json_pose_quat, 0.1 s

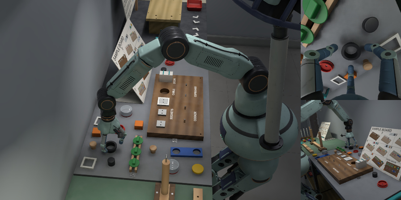R 549 145 794, 0 0 -100, 97 25 0, 76, tips 0 -45 147, 40 23 147, -40 23 146. Base. Camera 263 1241 1982, 8 -76 -64, -99 -10 0
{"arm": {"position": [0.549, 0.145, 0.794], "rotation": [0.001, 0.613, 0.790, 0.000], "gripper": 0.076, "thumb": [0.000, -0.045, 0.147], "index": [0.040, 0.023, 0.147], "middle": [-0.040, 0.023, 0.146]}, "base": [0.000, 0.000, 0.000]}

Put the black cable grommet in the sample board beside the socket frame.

{"arm": {"position": [0.549, 0.145, 0.779], "rotation": [-0.003, 0.613, 0.790, -0.002], "gripper": 0.068, "thumb": [0.000, -0.040, 0.147], "index": [0.036, 0.020, 0.147], "middle": [-0.036, 0.021, 0.146]}}
